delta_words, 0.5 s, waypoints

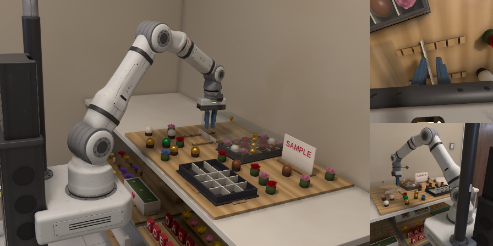R 137 537 1620, 0 100 0, -93 0 -36, 16. Base. Camera 1404, 2 31 95, 100 -6 0

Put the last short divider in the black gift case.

R right 2 down 15 away 31 ccw 7 B500500500
